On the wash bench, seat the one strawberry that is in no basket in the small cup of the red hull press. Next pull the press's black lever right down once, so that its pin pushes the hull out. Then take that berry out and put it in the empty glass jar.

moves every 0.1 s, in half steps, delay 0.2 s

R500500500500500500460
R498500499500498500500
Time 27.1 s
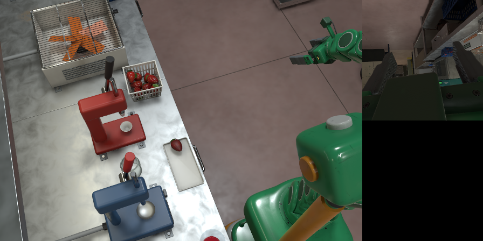C561 R596763465457574552425503434094e636686368

R492502497500494500500
R479508492501486498500
R466514486502478497500
R457516482502472497500
R449520479501466498500
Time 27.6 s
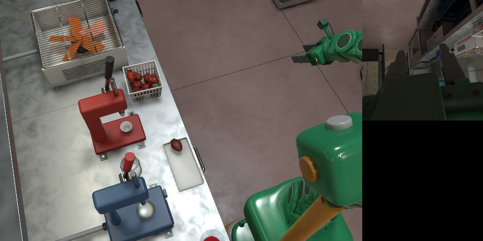C561 R593764463454574549430504428054e637687369

R446522477501462498500
R444522476502462497500
R444522476501462496500
R445522474501462496500
R447522475501464498500e508522545
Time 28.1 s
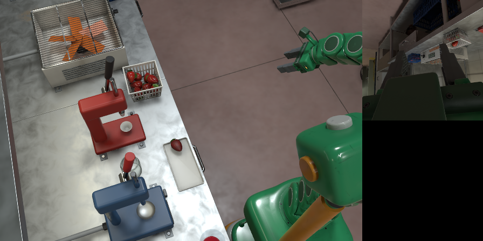C561 R579770457443575534457507410054e641691376

R446522477501464498500e506524548
R447524475502462497500
R447522475502462497500
R447522475502462497500
R447522475501462496500
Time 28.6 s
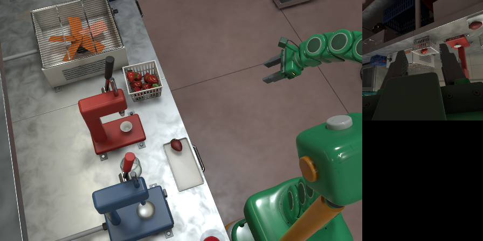C561 R565776452437576516487509401054e641696388

R448524474499462497500
R448524474501464498500
R448522476502464497500
R450522477502464497500
R452522479502464497500
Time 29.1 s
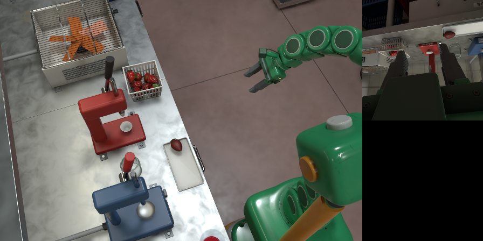C561 R550783444438578493525511404054e635700402

R451520476501462498500e456518552
R451520476501462498500e452520552
R451524476502464497500e444518549
R453524477501464496500
R453522477502464497500
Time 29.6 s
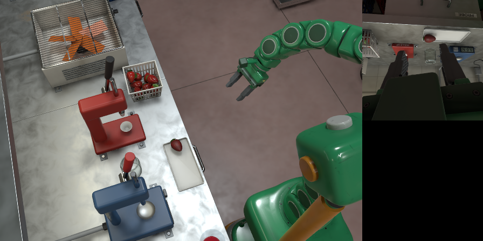C561 R538788439445580475554511416054e622704416

R452520479502464497500
R450522477502462497500
R452524479502462497500
R453524480502464497500
R454522478502464497500
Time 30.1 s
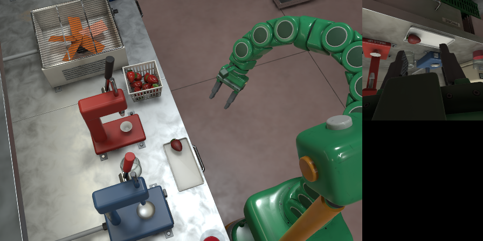C561 R524794432460582460579510440054e603707427

R453522477502464497500
R450522480502464497500
R450522480501464498500
R453522477501462498500
R453524480502464497500
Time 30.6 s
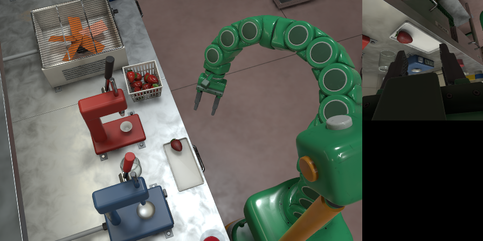C561 R510801426480584450596507474054e580710433

R452524481502464497500
R453522480502464497500
R454522483502464497500
R454524483502464497500
R454522483502462497500
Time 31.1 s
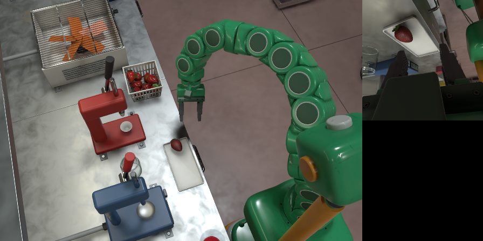C561 R499807421498585448600505504054e553713432

R453522484502462497500
R454522483502466497500
R460518484502470497500
R471516489501478498500
R480510494500486500500
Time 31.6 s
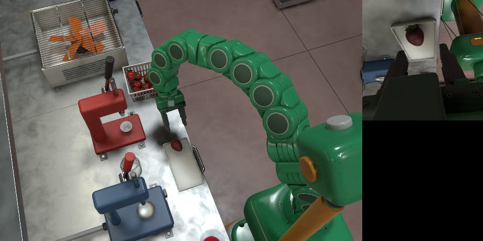C561 R486813417518586452593501538054e526718424

R490504498500492500500
hold
hold
R501502498
R502506497
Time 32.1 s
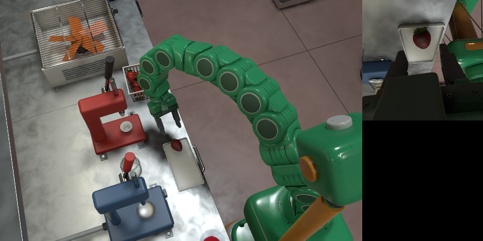C561 R481815415525586455587500549054e516721420

R506514492
R509528484498500499500
R510540478497502498500
R512544476
R512542476e505526503
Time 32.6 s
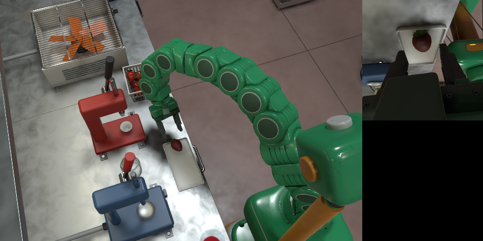C561 R483820413526585455587500549054e517722420

R509534480e506522502
R506526485500500500497e503514502
R507518490500500500496
R506512492
R503506495500500500497
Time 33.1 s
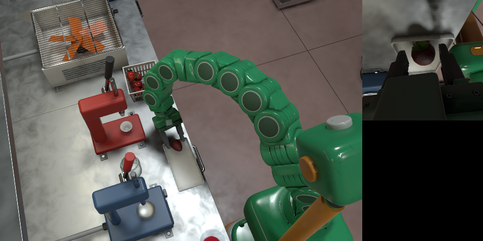C561 R485829408526585454587500548050e517728421

hold
R500500500500500500497
hold
R500500500500500500497
hold
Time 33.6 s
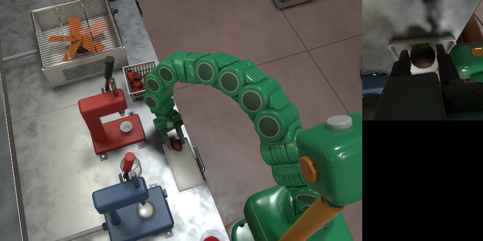C561 R486831407526585454587500549044e517728421

R500498500500500500497
hold
R500500500
R500500500500500500497
hold
hold
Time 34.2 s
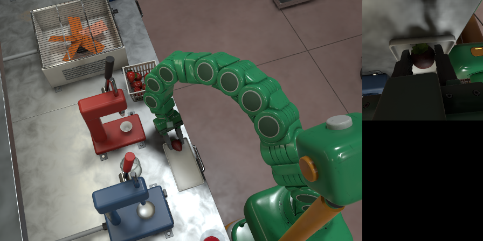C561 R486831407526585454587500549038e517728421

R500488500
R500474500499500502500
R498462503501496506500
R494456508504492512500
R488462514507486522500
R483476517508482527500
